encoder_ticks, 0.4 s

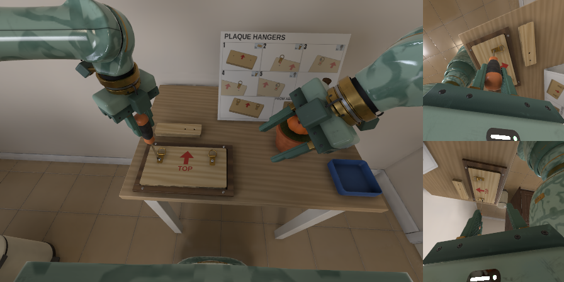R joints 73 58 -54 137 -108 87 120, 346 -114 235, 5 59 -80, -93 -27 -25, 56. L joints 112 44 -102 118 130 -102 -21, 419 174 192, 1 1 -100, 82 -57 1, 29. Torso joints 338. Base. Head 1 54. Camera 139 2 515, 59 1 -80, 2 -100 0
2875,2703,1429,3606,824,3040,3413,56,3323,2545,890,3386,3525,891,1814,29,338,0,0,2048,2063,2657

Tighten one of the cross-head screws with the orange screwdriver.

2876,2703,1429,3605,824,3040,3412,56,3217,2562,1009,3383,3530,794,1239,0,338,0,0,2048,2064,2657
